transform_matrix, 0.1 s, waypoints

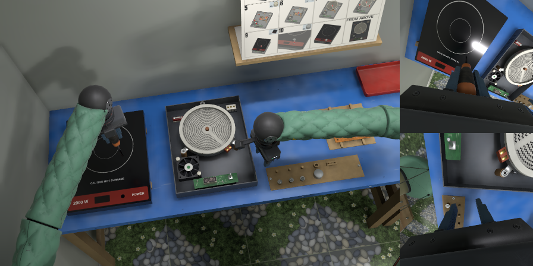R 632 18 104, 0 -1 -100, 99 17 -1, 44. L 771 470 245, 0 0 -100, 15 -99 0, 29. Base. Camera 105 317 1415, 46 -8 -89, -26 -96 -5
right matrix: -0.169 0.986 -0.004 0.632 0.986 0.169 -0.009 0.018 -0.008 -0.005 -1.000 0.104; gripper: 0.044
left matrix: 0.989 0.146 0.000 0.771 0.146 -0.989 0.000 0.470 0.000 0.000 -1.000 0.245; gripper: 0.029
base: 0.000 0.000 0.000

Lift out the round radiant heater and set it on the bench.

right matrix: -0.354 0.935 0.003 0.681 0.935 0.354 -0.001 0.073 -0.002 0.002 -1.000 0.107
left matrix: 0.988 0.156 0.003 0.770 0.156 -0.988 0.004 0.470 0.004 -0.003 -1.000 0.247; gripper: 0.000
